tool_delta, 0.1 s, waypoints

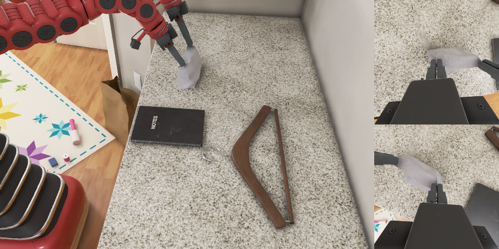R -10 655 953, 48 87 13, 26 0 -97, 2. L 17 654 1071, 41 89 -21, -12 -17 -98, 1. Camera 757, 1 70 71, 100 -1 0

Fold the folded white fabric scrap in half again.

R470488506501499499501 L468494505500500499501
